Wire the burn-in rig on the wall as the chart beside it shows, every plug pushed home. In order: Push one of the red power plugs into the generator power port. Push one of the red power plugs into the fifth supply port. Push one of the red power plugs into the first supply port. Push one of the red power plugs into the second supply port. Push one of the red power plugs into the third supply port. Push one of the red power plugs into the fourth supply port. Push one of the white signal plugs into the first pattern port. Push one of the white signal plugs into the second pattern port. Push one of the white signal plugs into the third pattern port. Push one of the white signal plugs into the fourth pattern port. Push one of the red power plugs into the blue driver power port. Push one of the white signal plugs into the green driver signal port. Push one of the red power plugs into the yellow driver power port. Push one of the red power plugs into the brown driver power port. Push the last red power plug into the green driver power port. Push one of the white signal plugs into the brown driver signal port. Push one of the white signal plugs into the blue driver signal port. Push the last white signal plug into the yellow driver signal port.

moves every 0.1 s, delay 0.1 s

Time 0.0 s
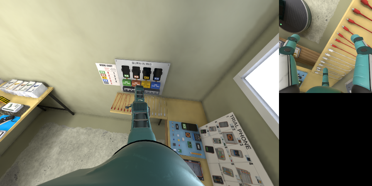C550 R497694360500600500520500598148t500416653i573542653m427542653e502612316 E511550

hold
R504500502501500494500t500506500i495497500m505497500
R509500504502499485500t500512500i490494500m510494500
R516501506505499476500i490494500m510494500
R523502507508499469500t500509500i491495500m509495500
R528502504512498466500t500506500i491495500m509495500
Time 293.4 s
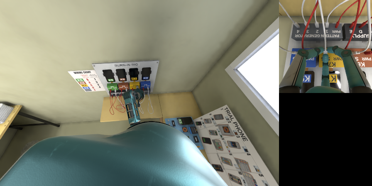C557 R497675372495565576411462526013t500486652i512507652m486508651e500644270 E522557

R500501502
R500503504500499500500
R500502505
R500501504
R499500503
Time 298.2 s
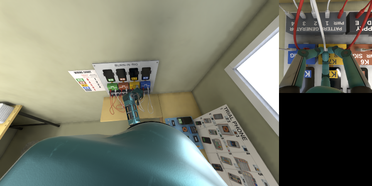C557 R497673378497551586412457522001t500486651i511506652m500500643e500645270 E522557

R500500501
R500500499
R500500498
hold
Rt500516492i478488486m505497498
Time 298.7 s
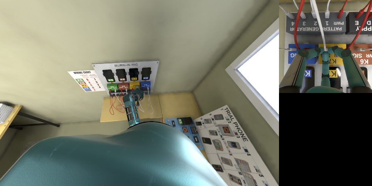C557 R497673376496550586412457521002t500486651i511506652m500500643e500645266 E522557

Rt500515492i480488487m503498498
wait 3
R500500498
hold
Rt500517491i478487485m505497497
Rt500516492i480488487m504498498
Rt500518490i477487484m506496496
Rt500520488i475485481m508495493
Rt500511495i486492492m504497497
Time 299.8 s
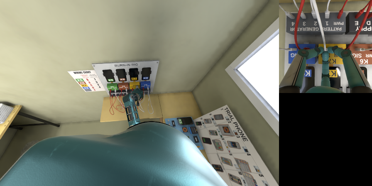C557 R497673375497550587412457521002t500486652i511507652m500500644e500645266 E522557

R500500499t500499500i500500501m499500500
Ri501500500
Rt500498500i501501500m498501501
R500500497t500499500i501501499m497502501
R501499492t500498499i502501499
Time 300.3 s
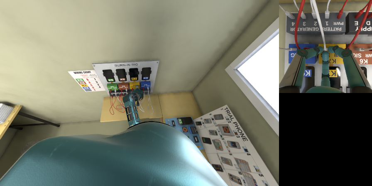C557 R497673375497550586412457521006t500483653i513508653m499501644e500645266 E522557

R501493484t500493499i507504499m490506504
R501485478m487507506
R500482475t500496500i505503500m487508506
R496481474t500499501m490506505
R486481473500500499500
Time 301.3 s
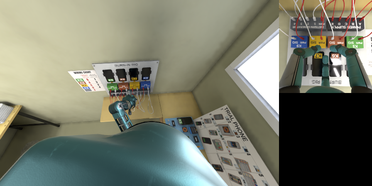C557 R480658350496555584412459522029t500477653i520511652m481511653e501647255 E522557

R481495490497499501500
R492498496
hold
R500500500
hold
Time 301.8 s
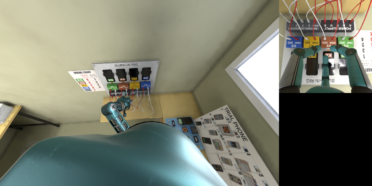C557 R473657346494557582412459523029t500477653i520512652m480511653e497646257 E522557

hold
hold
R500500501
hold
R500500501
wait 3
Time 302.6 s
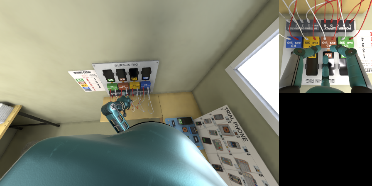C557 R473657346494557582412459523029t500477653i520512652m480511653e497646257 E522557

hold
hold
hold
hold
hold
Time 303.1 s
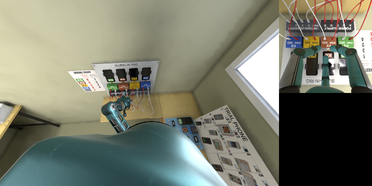C557 R473657346494557582412459523029t500477653i520512652m480511653e497646257 E522557

done
